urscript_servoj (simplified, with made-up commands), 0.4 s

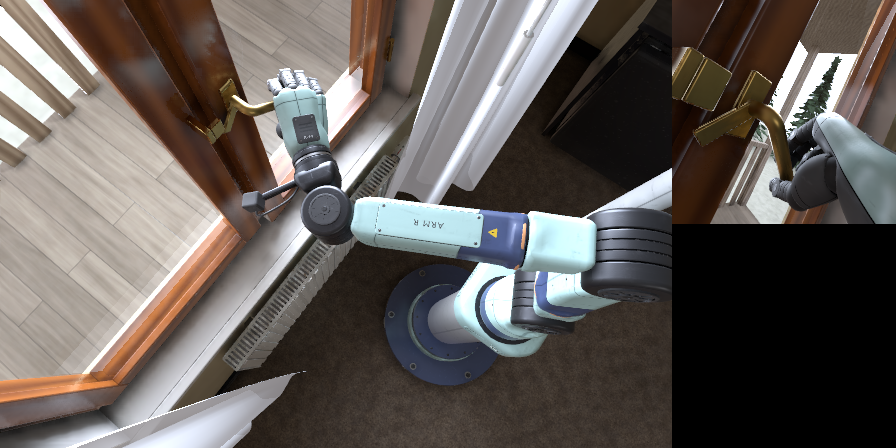R joints 64 9 0 92 -94 62 112, 92 -592 1248, -37 -70 -61, -47 -42 77, 16, tips 13 31 125, 21 62 126, 4 62 125, -13 62 122, -28 65 109. Camera 352 -268 1895, -22 -17 -96, -61 80 -1
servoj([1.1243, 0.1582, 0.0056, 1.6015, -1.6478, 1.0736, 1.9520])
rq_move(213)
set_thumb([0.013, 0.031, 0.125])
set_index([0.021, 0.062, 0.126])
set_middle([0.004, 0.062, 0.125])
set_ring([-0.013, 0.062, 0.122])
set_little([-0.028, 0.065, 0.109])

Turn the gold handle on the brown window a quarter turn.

servoj([1.1113, 0.1564, -0.0367, 1.6466, -1.9120, 1.0954, 1.8287])
rq_move(254)
set_thumb([0.009, 0.044, 0.121])
